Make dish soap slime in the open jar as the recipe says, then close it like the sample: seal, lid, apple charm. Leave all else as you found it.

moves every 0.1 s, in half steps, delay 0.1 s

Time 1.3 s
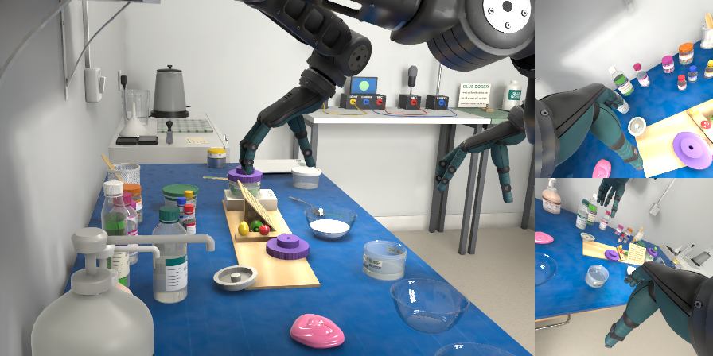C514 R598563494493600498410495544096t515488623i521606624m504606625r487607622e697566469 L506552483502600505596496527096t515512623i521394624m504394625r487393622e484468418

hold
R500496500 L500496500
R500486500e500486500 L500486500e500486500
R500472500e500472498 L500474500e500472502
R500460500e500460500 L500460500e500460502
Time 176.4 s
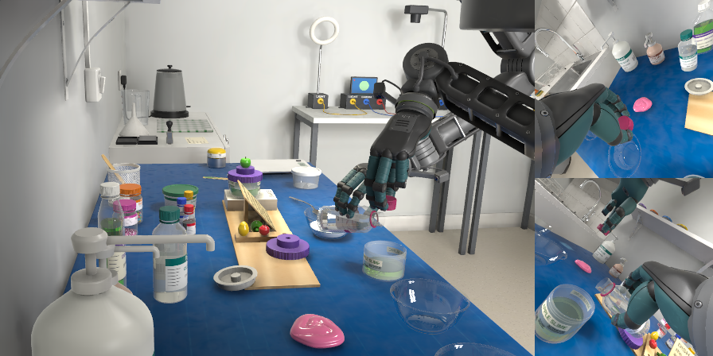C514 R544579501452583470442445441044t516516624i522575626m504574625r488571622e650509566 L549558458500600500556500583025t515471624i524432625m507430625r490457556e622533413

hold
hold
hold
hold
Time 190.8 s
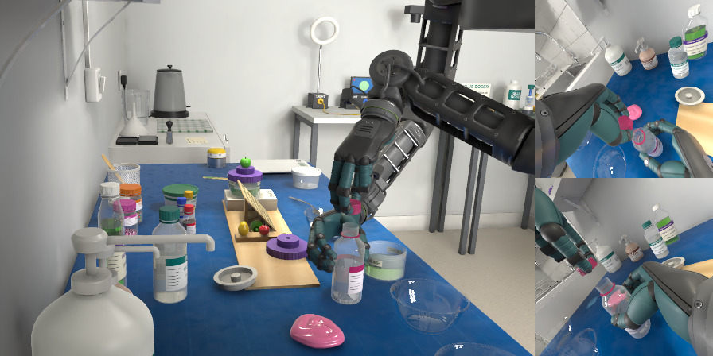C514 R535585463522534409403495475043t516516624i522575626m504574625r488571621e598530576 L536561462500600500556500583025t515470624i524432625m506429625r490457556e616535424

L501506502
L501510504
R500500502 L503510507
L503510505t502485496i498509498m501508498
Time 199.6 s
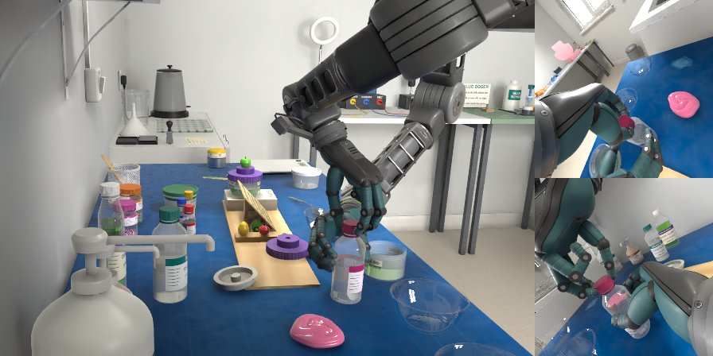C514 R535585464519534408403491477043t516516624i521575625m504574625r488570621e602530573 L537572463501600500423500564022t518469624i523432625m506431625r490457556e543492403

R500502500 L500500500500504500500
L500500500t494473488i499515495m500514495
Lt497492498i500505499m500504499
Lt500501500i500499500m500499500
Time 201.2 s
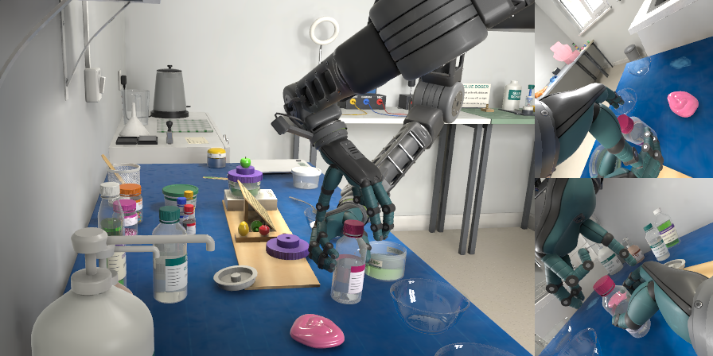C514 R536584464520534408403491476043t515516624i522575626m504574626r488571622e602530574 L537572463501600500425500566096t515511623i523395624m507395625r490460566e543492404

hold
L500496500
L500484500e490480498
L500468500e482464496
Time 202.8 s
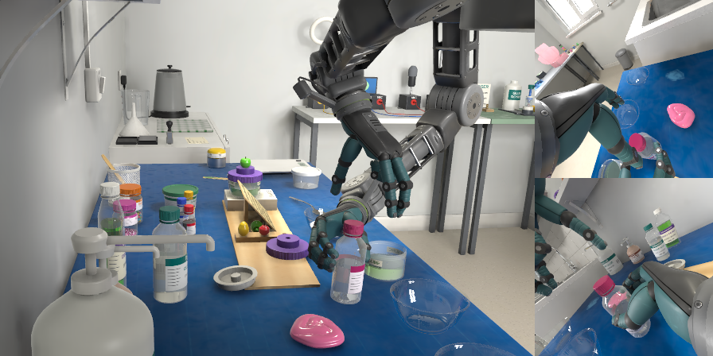C514 R536584464520534408403492476043t513516624i522574626m504574626r488572622e610531567 L542560456491600501434493574096t515511623i523395624m507395625r490460566e539478395

R463462510501508496500t503538489 L558516436499536531500
R440466519500516498500 L559518442499540531500
R422472525500522500500t506539489 L556518452499540533500e514506476
R407474530500528500500 L552520463499540533500e511518490
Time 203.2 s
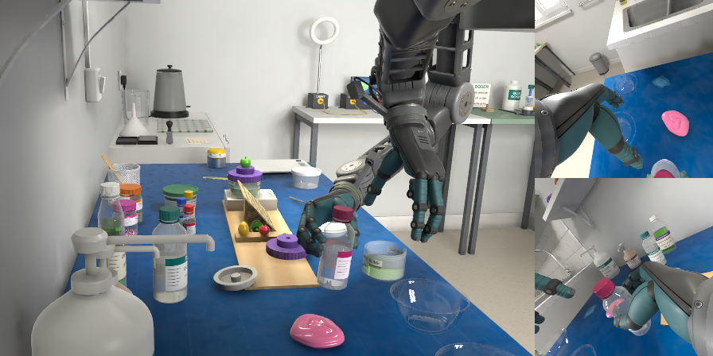C514 R526577466514535407402494483043t511516624i523574626m504575626r488573622e604530572 L553563444470595506459481589096t515511623i523395624m507395625r490460566e543477387

R400478532500532500500 L547520474499540533500
R398482534500532502500 L542518485499540533500
R397486536500532502500t506539488i498479494 L540520495501540533500e498542536
R398488534500534500500 L536520504501540531500e531572507
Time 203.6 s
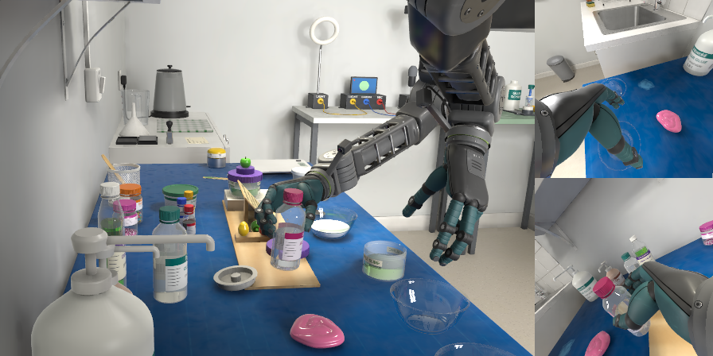C514 R505573473493535406400494505043t513516624i523574626m504574626r488572622e597531571 L562567440452586518491475597096t515511623i523395624m507395625r490460566e543483392

R398490534502534500500 L532520514499540531500e575598468
R398494534502534500500 L530520521499538533500e597600455
R398496532500532500500 L529520527498538534500e594586466
R398500532500532502500 L522520538500540535500e577568485
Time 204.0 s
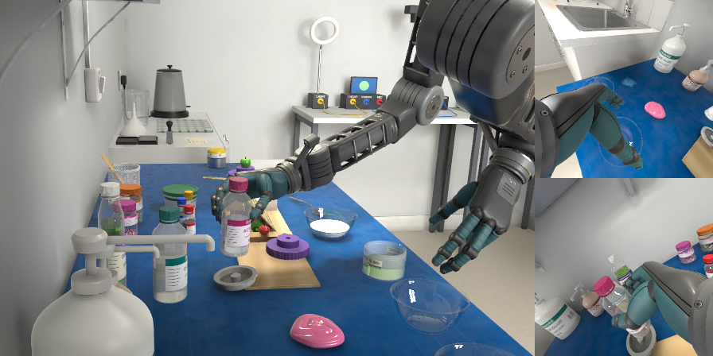C514 R483571480471535411404494528043t515516624i521574626m504574626r488571621e585531571 L569570444441574533525477594096t515511623i523395624m507395625r490460566e559502385

R396502533500532502500 L514522553500540535500e561558502
R398506532500534500500 L512522564499540533500e544552521
R396508531500534500500e434494458 L509520578499540533500e531546536
R398512532502532500500e416482472 L503522585501540533500e528542537
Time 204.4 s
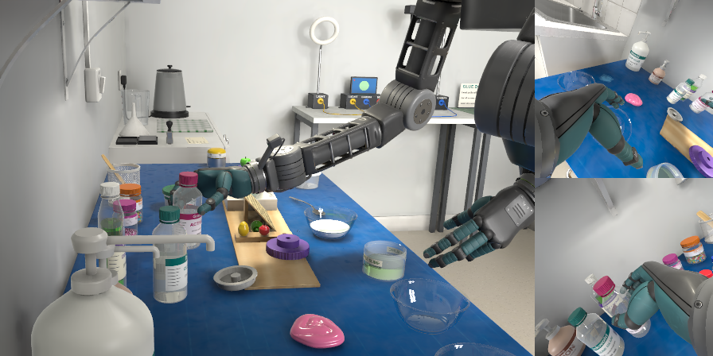C514 R460572488451534420414494550043t515516624i521574626m504574626r488571621e575532559 L573574456437559551555487583096t515511623i523395624m507395625r490460566e569513389

R398512532501532502500e416478466 L498526588501536531500e536538529
R411520529502528500500t505539488m500487496e425478452 L494532577500530525500e543534518
R432528519500522500500e434476448 L489540557499520514500e543528510
R454536514500516500500e444476456 L483542537498510508500e540522503
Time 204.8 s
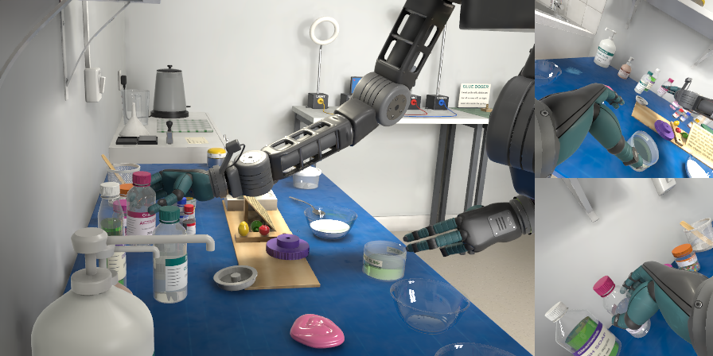C514 R442575493437534431425493565043t515516624i521574626m504574626r488571621e562529554 L573578472440547565573499568096t515511623i523395624m507395625r490460566e575519393

R476538507 L482538525500504502500e537518500
R493534503 L489528514e527510498
L495514503
R500504500 L498504500
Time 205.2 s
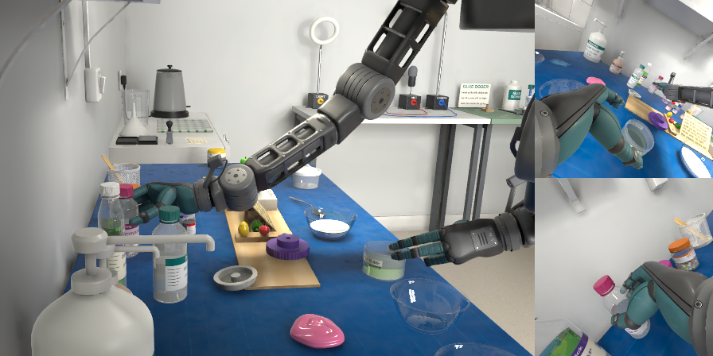C514 R435583495432534435429493570043t516516624i521574626m503574626r488571621e552524546 L570586479442545568576501565096t515511623i523395624m507395625r490460566e583523394

hold
hold
hold
hold
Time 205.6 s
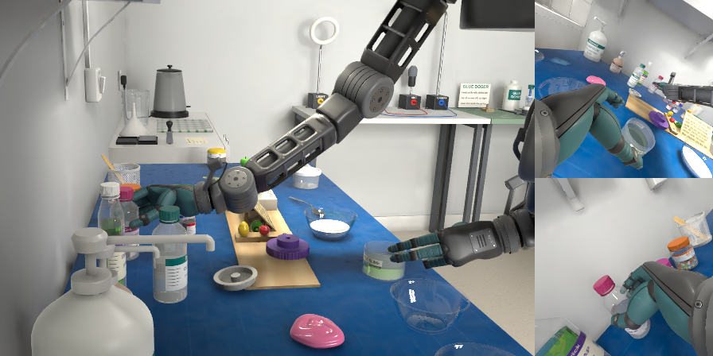C514 R435583495432534435429493570043t517516624i521574626m503574626r488571621e552524546 L570586479442546568576501565096t515511623i523395624m507395625r490460566e583523394

hold
hold
hold
hold
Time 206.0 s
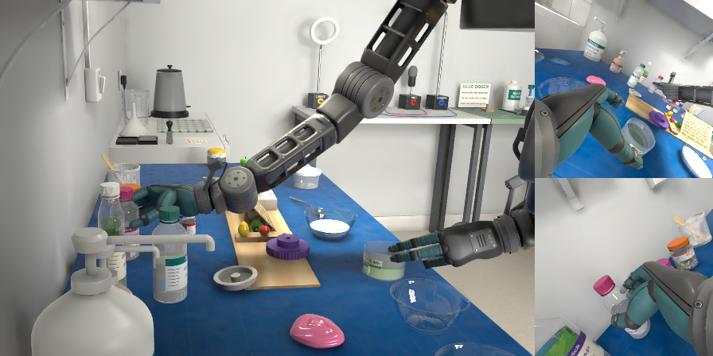C514 R435583495432535435429493570043t517516624i521574626m503574626r488571621e552524546 L570586479442546568576501565096t515511623i523395624m507395625r490460566e583523394

hold
hold
hold
hold
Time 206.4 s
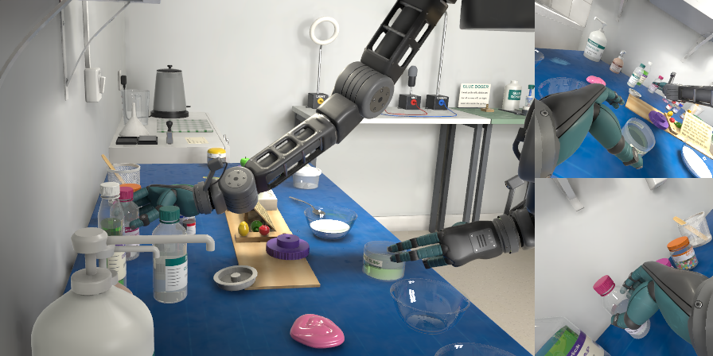C514 R435583495432535435429493570043t517516624i521574626m503574626r488571621e552524546 L570586479442546568576501565096t515511623i523395624m507395625r490460566e583523394

hold
hold
hold
Rt502539488r500497500
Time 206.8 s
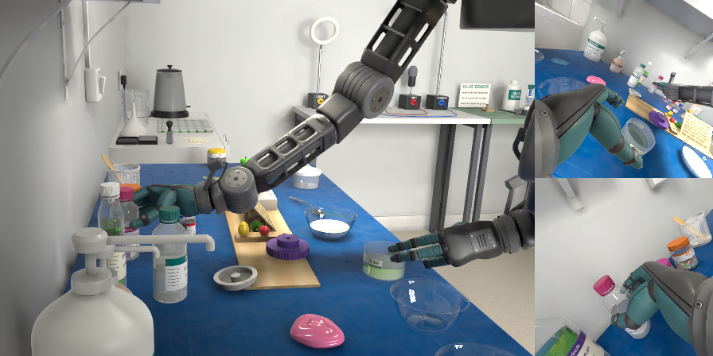C514 R435583495432535435429493570043t517516624i521574626m503574626r488571621e552524546 L570586479442546568576501565096t515511623i523395624m507395625r490460566e583523394

hold
hold
hold
hold
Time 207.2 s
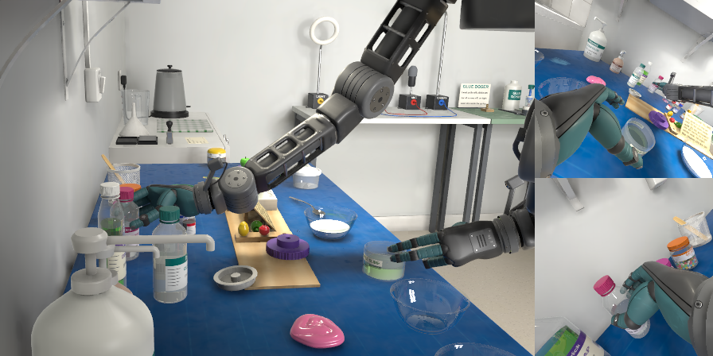C514 R435583495432535435429493570043t516516624i521574626m503574626r487571622e552524546 L570586479442546568576501565096t515511623i523395624m507395625r490460566e583523394

hold
hold
Rr501496499
hold
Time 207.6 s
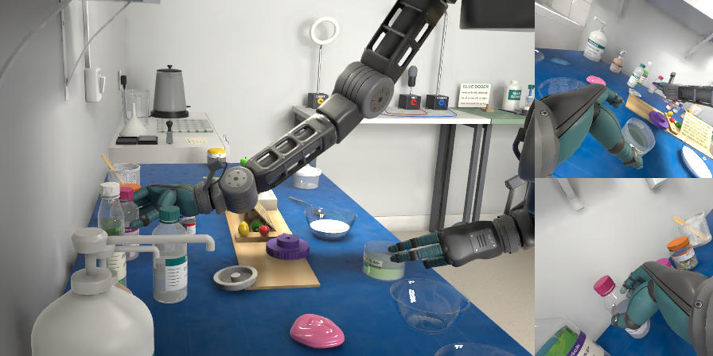C514 R435583495432535435429493570043t516516624i521574626m503574626r487571622e552524546 L570586479442546568576501565096t515511623i523395624m507395625r490460566e583523394

hold
hold
R500502500
R498506500500502500500
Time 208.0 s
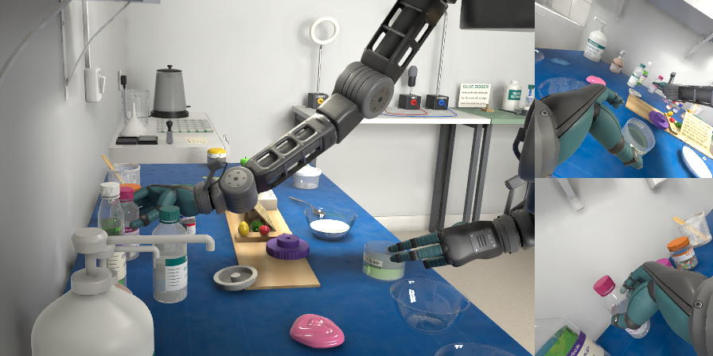C514 R435583495432535435429493570043t516516624i521574626m503574626r488571622e552524546 L570586479442546568576501565096t515511623i523395624m507395625r490460566e583523394

R498508500
R496508499502500499500
R498506500
R498506500
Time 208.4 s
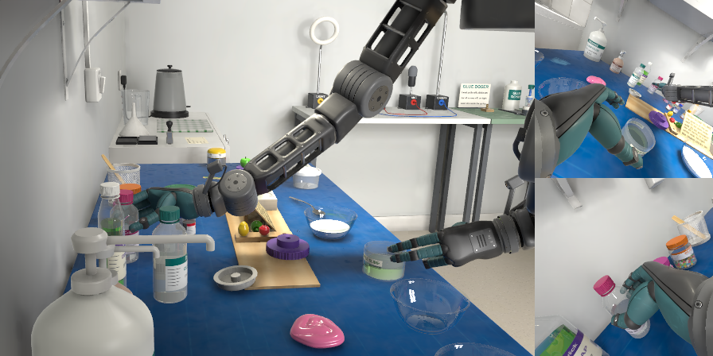C514 R435585495432536436430493571043t516516624i521574626m503574626r488571622e551523545 L570586479442546568576501565096t515511623i523395624m507395625r490460566e583523394

R500508500
R500508500
R500500500
R502498499
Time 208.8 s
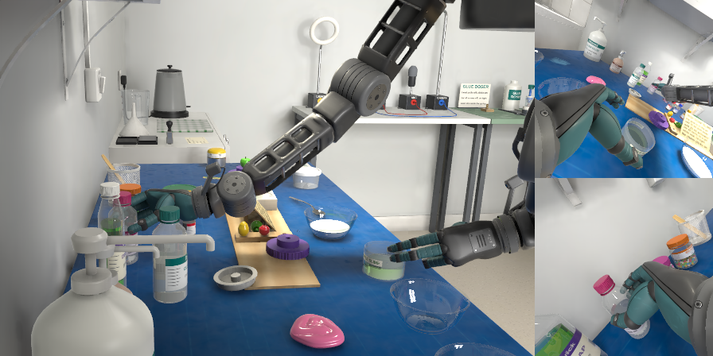C514 R434585495432535436430493571043t517516624i521575626m504574626r488570621e550522544 L570586479442546568576501565096t515511623i523395624m507395625r490460566e583523394

hold
hold
hold
hold
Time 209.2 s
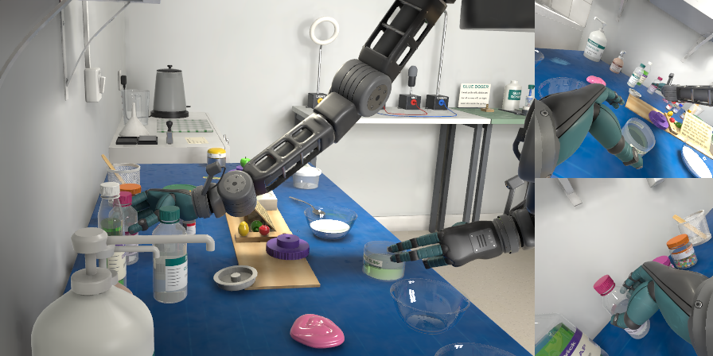C514 R435585495432536436430493571043t517516624i521575626m503574626r488570621e550522544 L570586479442546568576501565096t515511623i523395624m507395625r490460566e583523394

hold
hold
Rt500539488
hold
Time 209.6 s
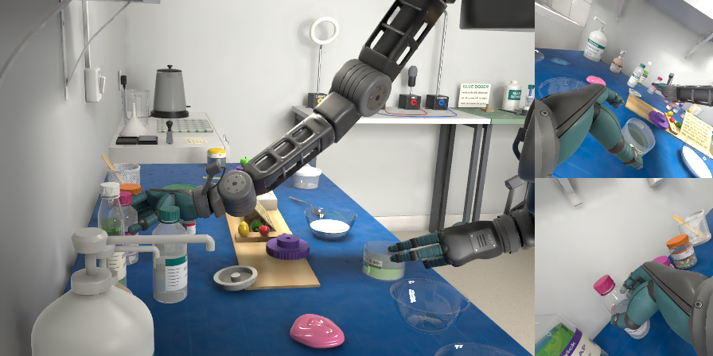C514 R435585495432536436430493571043t517516624i521575626m503574626r488570621e550522544 L570586479442546568576501565096t515511623i523395624m507395625r490460566e583523394

Rt500533491i499481495m500489496r500497500
Rt500514498i500492499m500495499r500499500
Rt501499500i500501500m500501500r500501500
Rt501497500i500503500m500503500r500503500
